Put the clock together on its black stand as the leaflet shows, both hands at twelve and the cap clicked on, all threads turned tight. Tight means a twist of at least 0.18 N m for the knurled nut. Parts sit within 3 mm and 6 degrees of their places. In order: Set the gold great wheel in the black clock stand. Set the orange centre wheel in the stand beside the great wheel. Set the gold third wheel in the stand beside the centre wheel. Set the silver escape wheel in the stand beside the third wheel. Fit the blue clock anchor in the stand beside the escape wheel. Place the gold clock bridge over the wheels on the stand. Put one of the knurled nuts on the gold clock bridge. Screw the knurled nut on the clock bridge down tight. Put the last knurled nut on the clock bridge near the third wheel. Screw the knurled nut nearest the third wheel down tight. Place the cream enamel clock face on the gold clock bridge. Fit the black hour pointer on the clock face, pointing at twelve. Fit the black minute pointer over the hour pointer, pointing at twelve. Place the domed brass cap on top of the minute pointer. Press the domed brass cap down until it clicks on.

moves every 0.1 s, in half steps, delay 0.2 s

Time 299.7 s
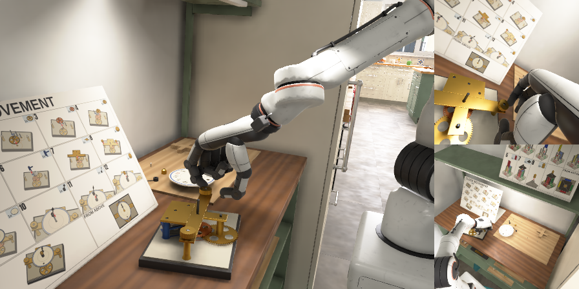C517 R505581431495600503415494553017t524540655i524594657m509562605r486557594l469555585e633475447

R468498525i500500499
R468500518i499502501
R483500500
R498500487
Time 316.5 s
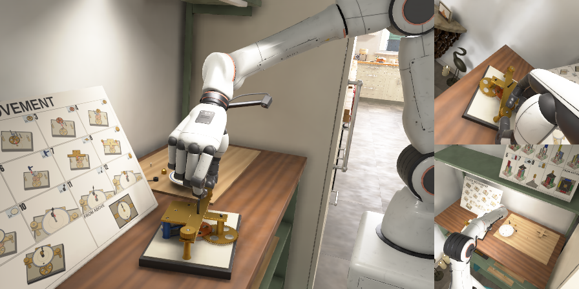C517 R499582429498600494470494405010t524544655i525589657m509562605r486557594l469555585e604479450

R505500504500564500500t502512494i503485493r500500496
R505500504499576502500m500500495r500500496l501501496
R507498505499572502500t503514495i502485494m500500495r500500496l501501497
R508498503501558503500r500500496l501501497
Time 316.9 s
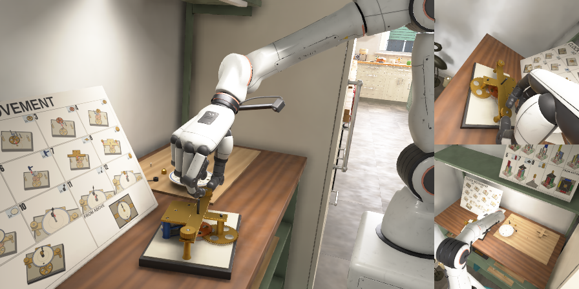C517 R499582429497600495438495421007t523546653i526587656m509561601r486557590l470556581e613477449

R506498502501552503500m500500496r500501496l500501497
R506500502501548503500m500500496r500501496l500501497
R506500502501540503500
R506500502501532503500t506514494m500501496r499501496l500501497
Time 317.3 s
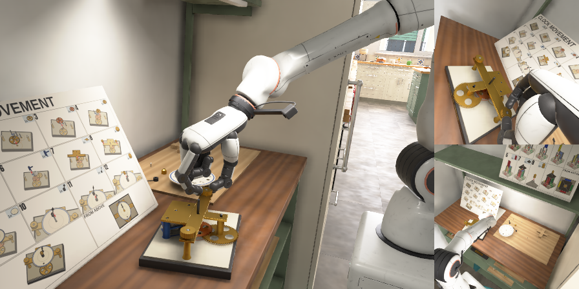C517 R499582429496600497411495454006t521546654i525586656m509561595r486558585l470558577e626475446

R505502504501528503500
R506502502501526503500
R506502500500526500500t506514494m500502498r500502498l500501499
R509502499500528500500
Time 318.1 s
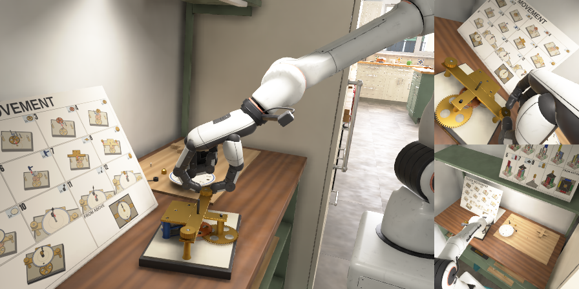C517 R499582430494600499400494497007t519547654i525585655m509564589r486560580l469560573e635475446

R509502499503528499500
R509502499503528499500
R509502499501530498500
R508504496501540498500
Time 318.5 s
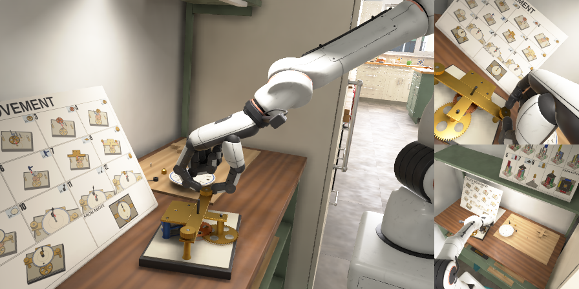C517 R500581430494600500402494516007t519547654i525585655m509564589r485561579l469560573e636475446

R506502494501556498500
R505502491502570501500t505511495i502487494
R503502491503578499500
R501500490503584499500
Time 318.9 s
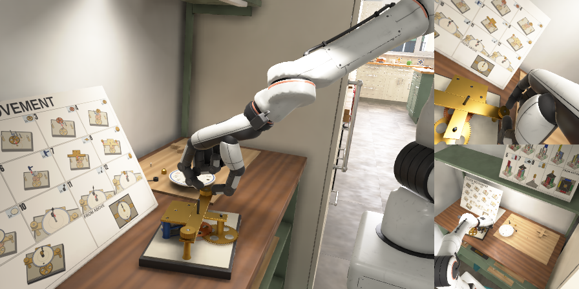C517 R500582431495600501413495549005t520548654i525585655m509564589r485561579l469560573e632475446

R500500489503574497500
R500500489501558496500
R500500489501536498500
R496500488503514499500
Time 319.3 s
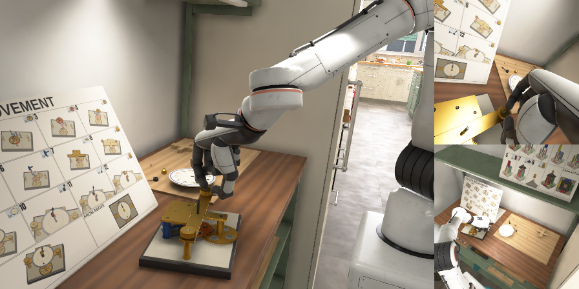C517 R501582431496600505453494588003t516550653i526583654m509564589r485561579l469560573e618476441

hold
R496498492
hold
Rt507509497i502488496
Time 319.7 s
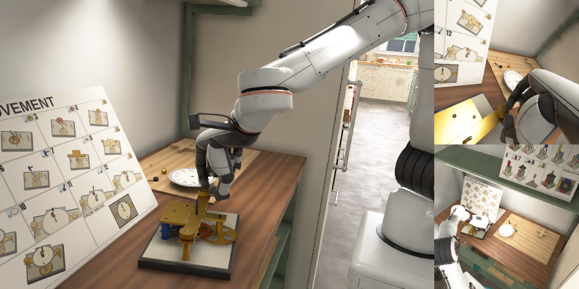C517 R502582430497600505463494593000t518552652i526583654m509564589r485561579l469560573e613477438

Rt503504499i501495499
Rt500499500i500501500
hold
Rt501497500i500502499
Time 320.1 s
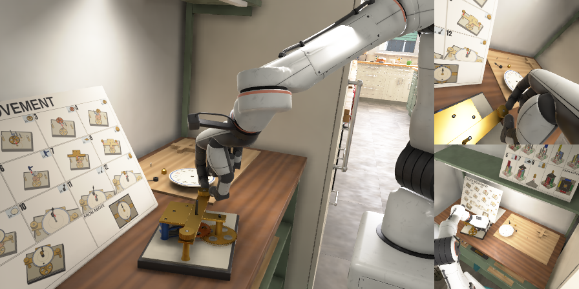C517 R501582430497600505463494593000t517552652i526583655m509564589r485561579l469560573e613477438

Rt502497500i500501499
Rt502495500i500503499m500500501r500500501l500500501
Rt504491501i499506500m500499507r501496504l500500504
Rt506490502i499507501m500499508r500497509l501497507
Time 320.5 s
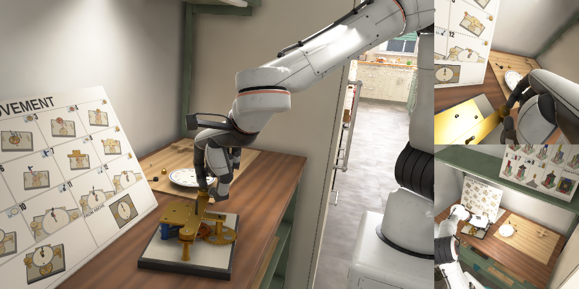C517 R501582429497600506463494593006t517548652i525587655m509564589r485561579l469560573e612477437

Rt505495502m500500508r500499506l502495506
Ri500501501m499500508r500500504l501497505
Rm499499507r500500503l501498504
Rt501501500m500498505l500500503
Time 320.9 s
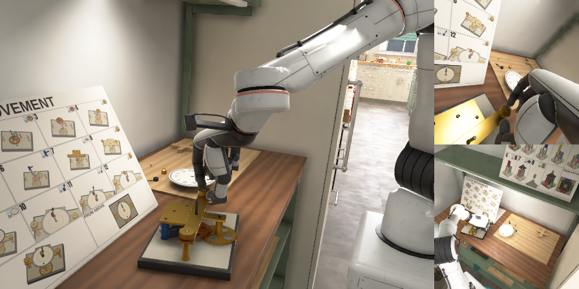C517 R500582429497600506463494592019t523539654i524594656m509563598r486558587l470556580e611477437

Ri500499500m500500502r500500503l501500503
Rm500500502r500500503
Rr500500503
hold
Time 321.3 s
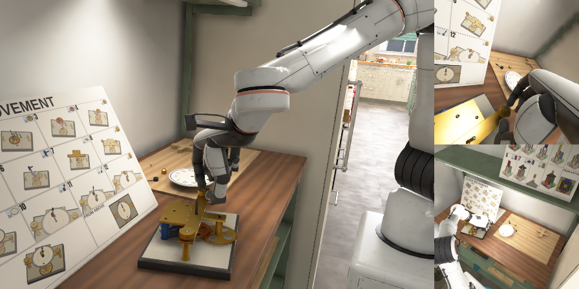C517 R500582429497600506463494592017t524540654i524594656m509562604r486557591l470555584e611477437

hold
R505498504
hold
hold
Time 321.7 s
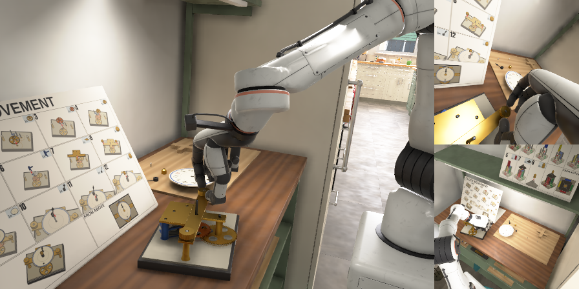C517 R500582429497600506462494592016t524540654i524593656m509562605r486557593l470555584e611477437

hold
R504488501
R504470501
R504446501
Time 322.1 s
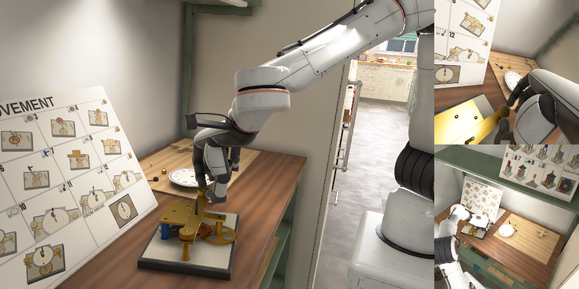C517 R501581429497600506462494592016t524540654i524593656m509562605r486557593l470555584e612477438

R504432501
R504440501
R504462501
R504482501
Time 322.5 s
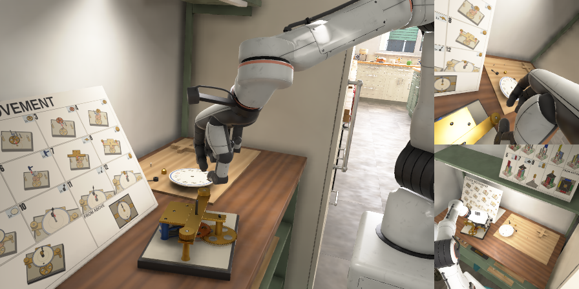C517 R501571429497600506462493592016t524540654i524593656m509562605r486557593l470555584e615476439

hold
R504500501
hold
hold
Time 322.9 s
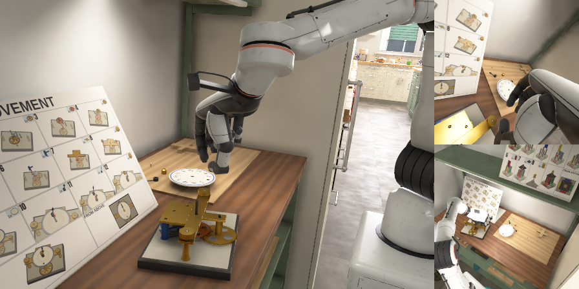C517 R501566429497600506462494592016t524540654i524593656m509562605r486557593l470555584e616476440

Rt500496505i499506508m500500506
Rt500482517i497523519m499502527
Rt500466522i504541520m497531558
Rt498455514i507540511m499576562
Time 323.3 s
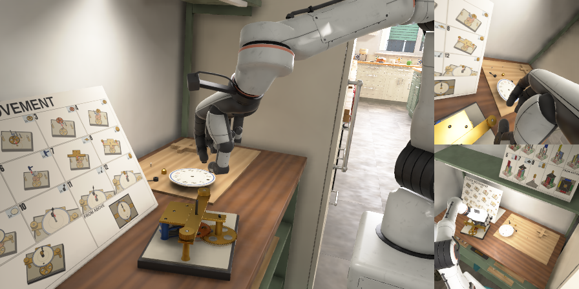C517 R500566429497600506463494592021t524538658i524598662m509561610r486557593l470555584e616476440

Rt498463503i508528501m499572539
Rt498479498i507512499m503546511
Ri504505499m502522500
hold
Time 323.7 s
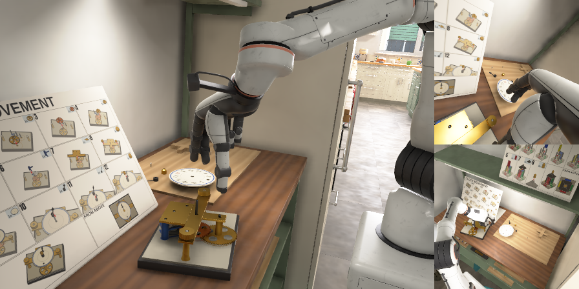C517 R500566429497600506463493592130t523489676i530646678m507633678r486557593l470555584e616476440

hold
R502494505500496500500t500503501i500497501m501498500
R500490511500492500500
R500492519498478499500m500497500
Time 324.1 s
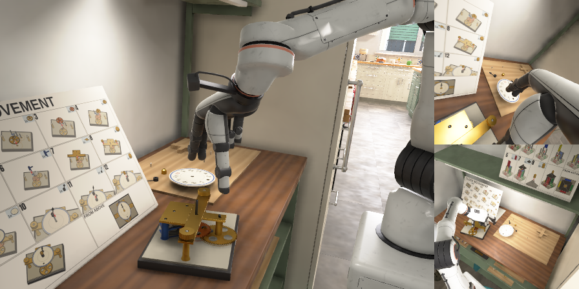C517 R500566429497600506462493592136t522484675i533648677m508649678r486557593l470555584e616476440

R498500529498464499500
R497502539500452500500
R494506547500444500500
R494506549499440502500
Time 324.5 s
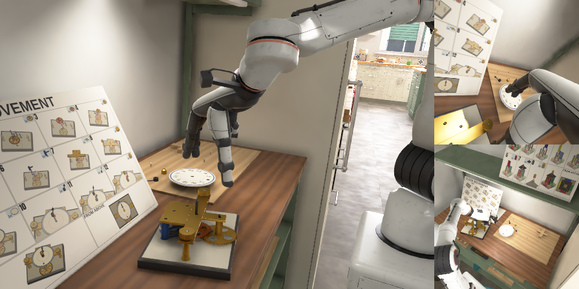C517 R499565434498600505444495583136t522487676i533645678m509645678r486557593l470555584e622475442

R493508550499440502500
R494506547499446502500
R494504542499452502500
R497504539499458504500
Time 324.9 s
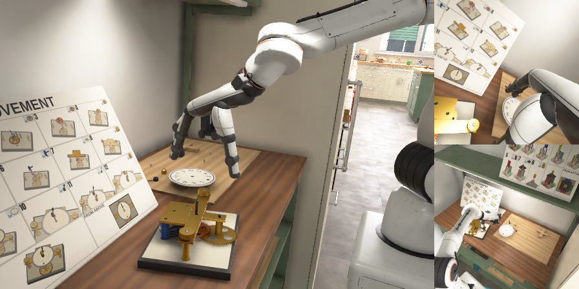C517 R497567444498600503414497551136t522487676i533645678m509645678r486557593l470555584e633475446

R496502535501464504500
R498504531501468503500
R498504529500468500500
R498504531498468499500
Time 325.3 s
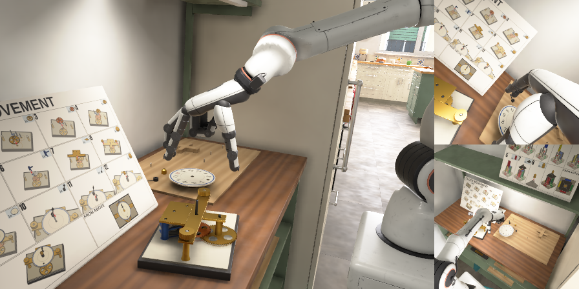C517 R496568451497600502402497522136t522487676i533645678m509645678r486557593l470555584e636475446

R497504533497468501500
R498504531499470502500
R498506531500468500500
R497508533500464500500
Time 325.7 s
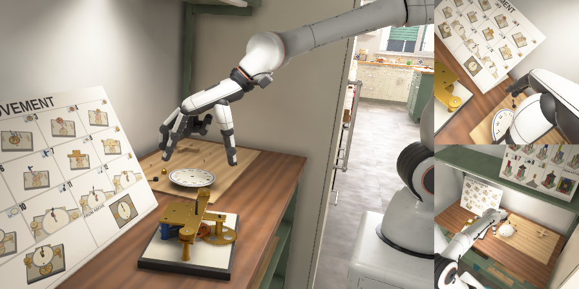C517 R494569457497600501400497498136t522487676i533645678m509645678r486557593l470555584e632475445

R496508535500460500500
R497508537498458499500
R495512539499450497500
R495520539499448497500
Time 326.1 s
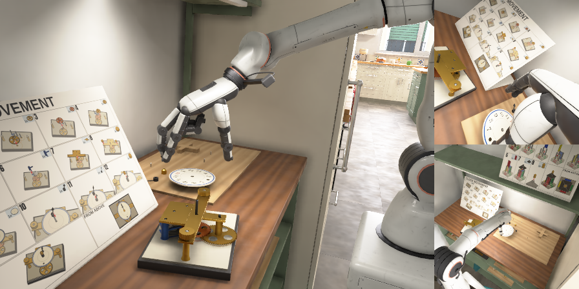C517 R493570463497600500405497469136t522487676i533645678m509645678r486557593l470555584e625475447

R496530535501456498500
R498536529500470500500
R502534520498486499500
R504528512
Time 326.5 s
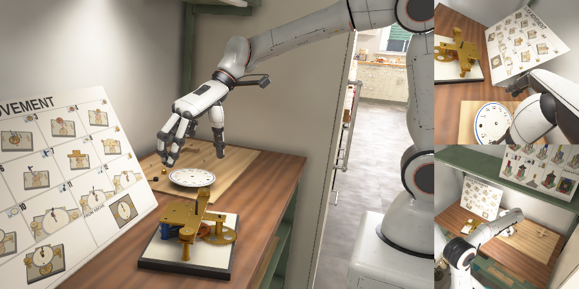C517 R491575471498600499420498439136t522487676i533645678m509645678r486557593l470555584e611477454

R503516503
hold
hold
hold
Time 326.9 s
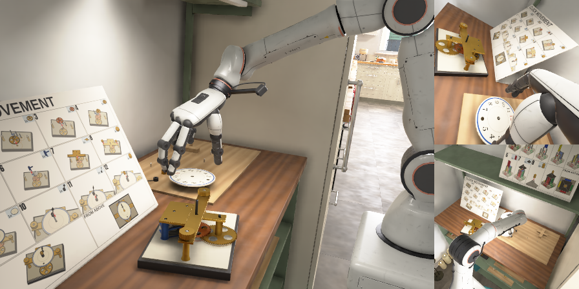C517 R491579472498600498423497437136t522487676i533645678m509645678r486557593l470555584e607479457

hold
hold
hold
hold
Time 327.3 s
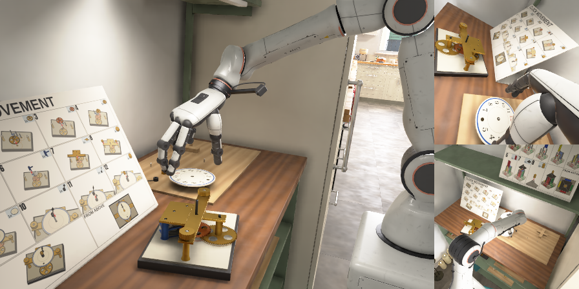C517 R491579472498600498423498437136t522487676i533645678m509645678r486557593l470555584e607479457

R502508501
R499518502501500498500
R499528502
R499534502
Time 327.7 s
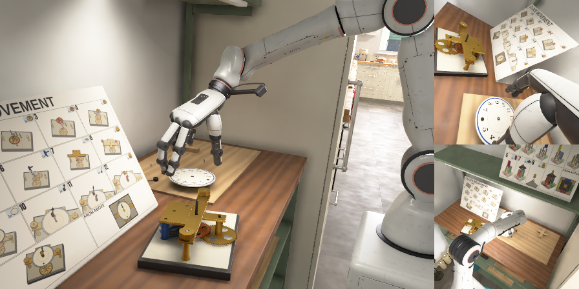C517 R490580472498600498423498437136t522487676i533645678m509645678r486557593l470555584e606479457

R502530501
R504522501
hold
R506504502
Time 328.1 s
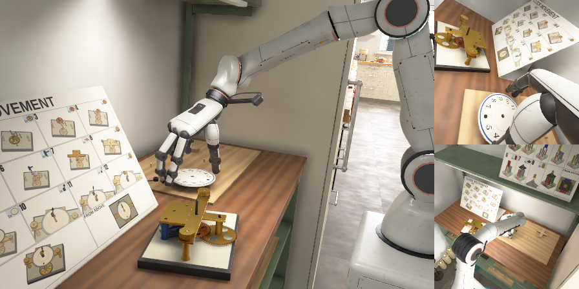C517 R490587472499600499423499437136t522487676i533645678m509645678r486557593l470555584e603480459

hold
Rt500504500i500499500m500497500
Rt500506500i500497500m500494500
Rt499506500
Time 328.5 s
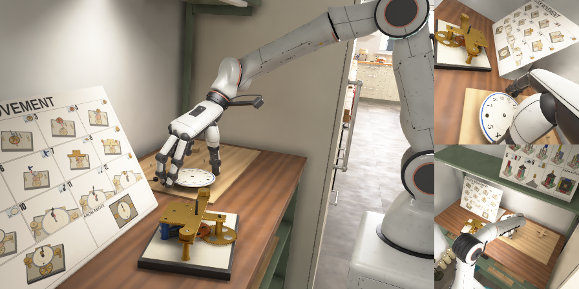C517 R490588472499600499423499437136t522488676i533645678m509645678r486557593l470555584e603480459

Rt499506500i500497499m500494500
Rt500506500i500496499m500494500
Rt500506500i501496500m500495500
Rt500501500i501494500m500499500
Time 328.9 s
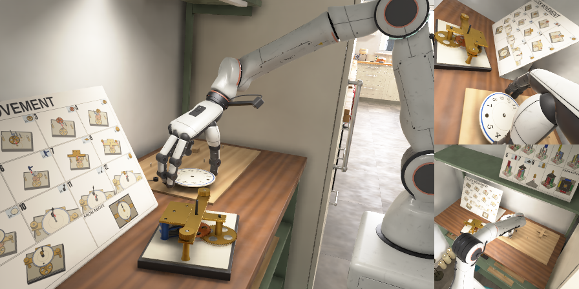C517 R490588472499600499423499437121t521496676i533640678m509637678r486557593l470555584e603480459

Ri500494500
Rt500502500i500499500
Rt500510501i500500501m500497500r500500499l500500499
Rt500515501i500497501m500495500r500500496l500500497
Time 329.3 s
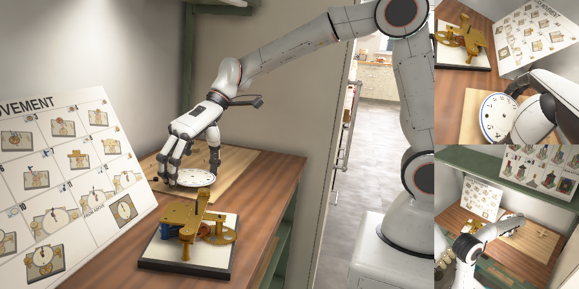C517 R490588472499600499423499437118t521496676i534634678m509636678r486557593l470555584e603480459

Rt500516501i499493501m500493500l501500496
Rm500492500r500500496l501501496
Ri499493501r500500496l501501496
Rr500501496
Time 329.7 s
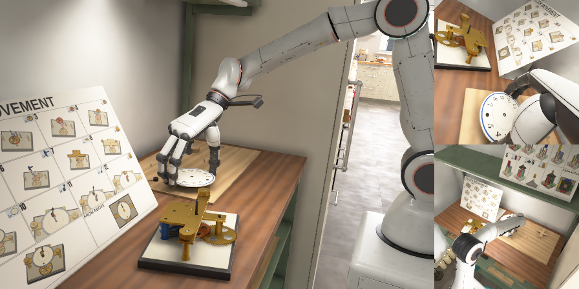C517 R490588472499600499423499437115t521500676i534636678m508636678r486557590l470555581e603480459

Rr500501496l501501497
Rm500492500r500501496l500501497
R504494501
R504488501r499501496l500501497
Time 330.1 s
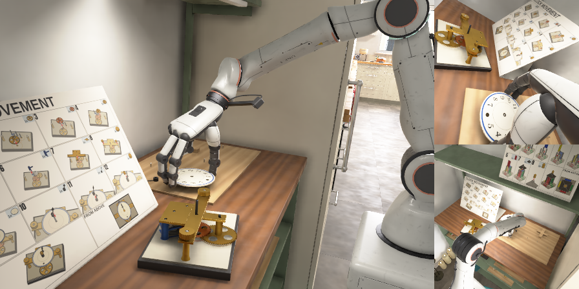C517 R490588472499600499423499437115t521500676i534636678m508636678r486558585l470557577e603480459

R504482501
R504480501
R503478503r500502499l500501499
R504480501
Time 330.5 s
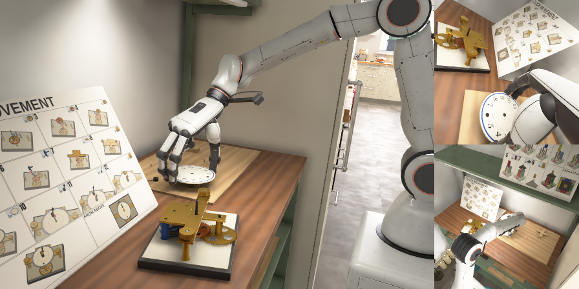C517 R490585472499600499423499437115t521500676i534636678m508636678r486559581l469558573e604480458

R504488501
hold
hold
hold
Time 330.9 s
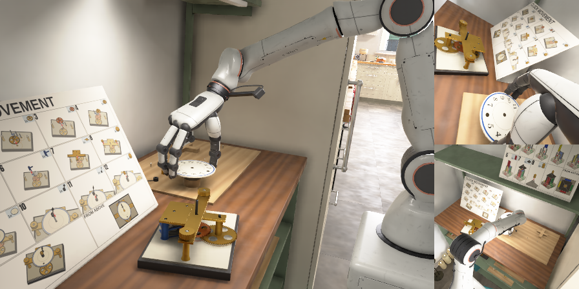C517 R490581472499600499423499437115t521500676i534636678m508636678r486560580l469559573e605479458

R504488501
R506474496
R507456475500498500500
R509446450500494500500
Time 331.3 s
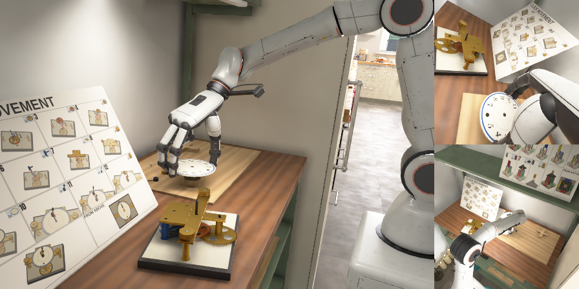C517 R490580472499600499423499437115t521500676i534636678m508636678r486560580l469559573e605479458

R511452419502490501500
R516468395500488500500
R516476383498488499500
R516478383497488501500
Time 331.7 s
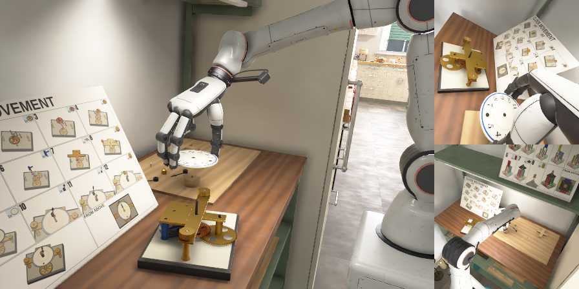C517 R491570458499600500426499433115t521500676i534636678m508636678r486560580l469559573e611477453

R515480380497486501500
R517478381497486501500
R517478381497486501500
R516484387496488501500
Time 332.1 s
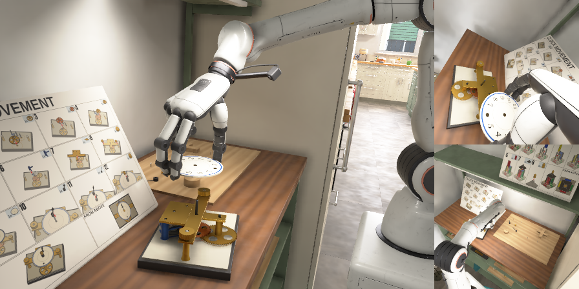C517 R494566432499600500433499426115t521500676i534636678m508636678r486560580l469559573e617476448

R514510407496490501500
R508536435497492501500
R506542466
R503532491
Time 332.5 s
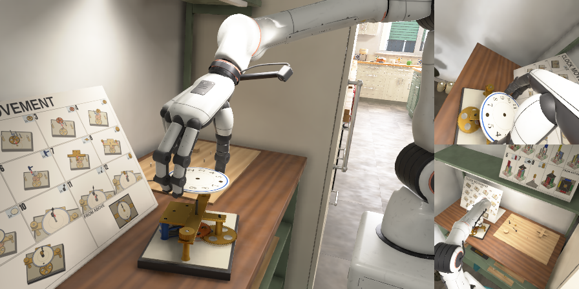C517 R496565410499600500439499420115t521500676i534636678m508636678r486560580l469559573e619475445

R504518501
hold
hold
hold
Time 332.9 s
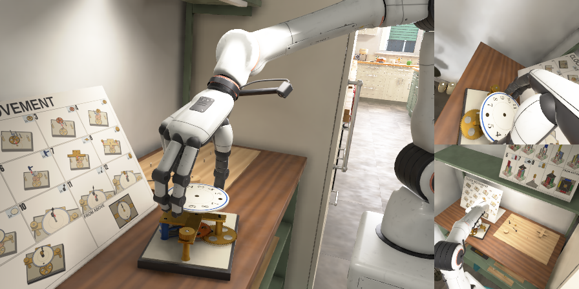C517 R496571407499600499440498420115t521500676i534636678m508636678r486560580l469559573e617476445

R504502499498500499500
R504504499499500497500
R504508501
R504512501
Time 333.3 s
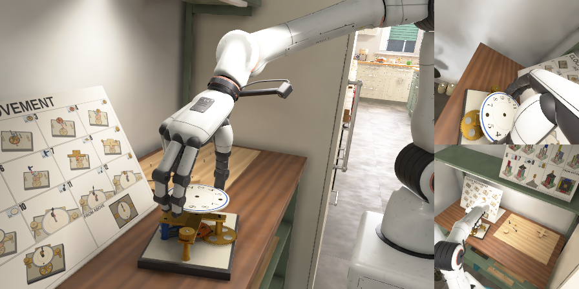C517 R496571407499600498440498420115t521500676i534636678m508636678r486560580l469559573e617476445

R504516501
R504520501
R504522501
R504522501
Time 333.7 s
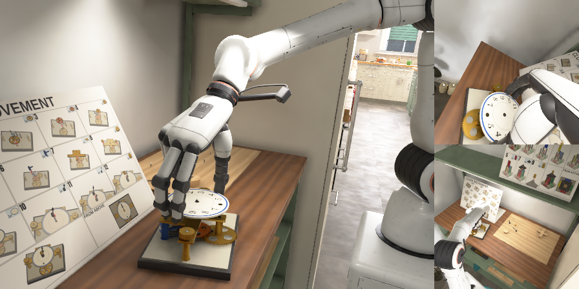C517 R496574407500600498440499420115t521500676i534636678m508636678r486560580l469559573e616476445

R504518501
R503514503
hold
R504502501
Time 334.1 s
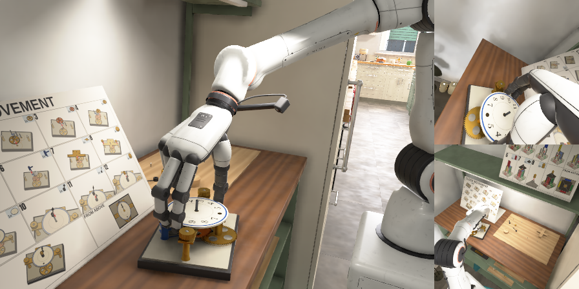C517 R496579407500600498440499420115t521500676i534636678m508636678r486560580l469559573e614476445

hold
hold
Rt501511501i499495501m500494500
Rt500504500i500498500m500498500
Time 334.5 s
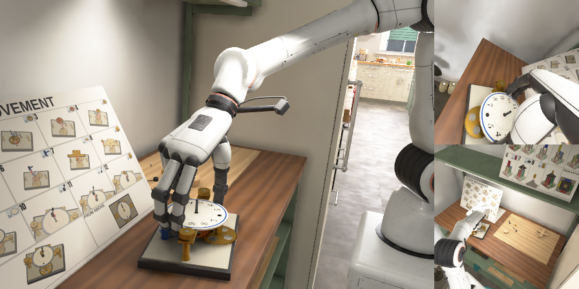C517 R496579407500600498440498420115t521500676i534636678m508636678r486560580l469559573e614476445

R504500501t500499500i500501500m500501500
Rt500499500i500501500
Rt500499500i500502500m500502500
Rt500498500i500502500m500503500
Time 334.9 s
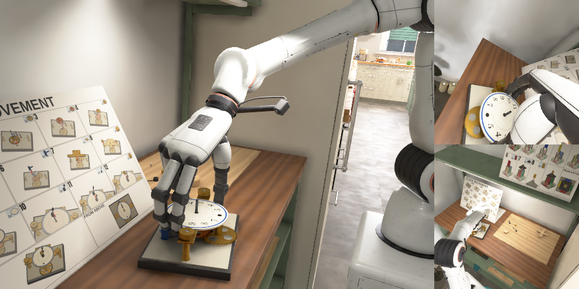C517 R496579407500600498440498420118t521498676i534637678m508637678r486560580l469559573e614476445

Rt500493500i500505500m500506500r500499502l500499502
Rt500490500i500507500m500507500r500498506l500500504
Rt500494500i500504500m500504500r500499505l500499505
Rr500498509l500500505
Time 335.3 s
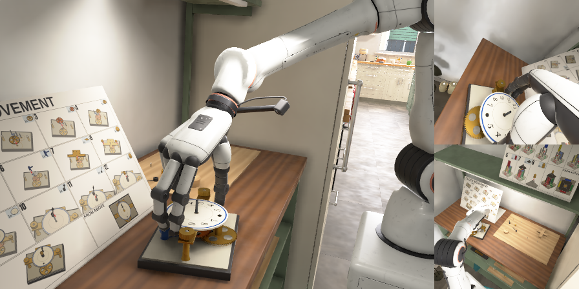C517 R496579407500600498440498420128t521493676i534642678m508642678r486559581l469559574e614476445

Rm501500500l502497505
Rr500499506l501497504
Rl501498504
Rr500500502
